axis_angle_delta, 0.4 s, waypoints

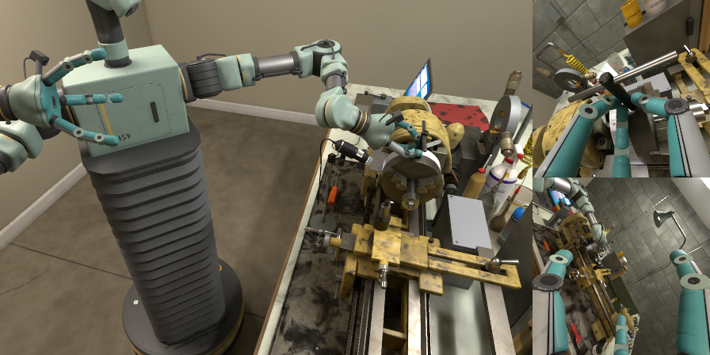R 347 -55 631, 25 97 -7, 88 -19 44, 142, tips 0 -82 147, 71 41 147, -71 41 147. L 496 617 399, 49 78 -39, 84 -55 -4, 10, tips 0 25 145, 7 -4 148, -7 -2 147. Camera 997 -73 930, -69 35 -64, 46 89 -1

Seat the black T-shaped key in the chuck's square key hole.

right position: 0.0 0.0 0.0; rotation: 0.56 -0.83 0.02 0.1
left position: 0.0 0.1 -0.1; rotation: -0.22 0.90 0.38 0.1; gripper: 6.3; thumb: 0.0 2.4 0.1; index: 2.9 -1.7 -0.2; middle: -2.6 -1.6 -0.1
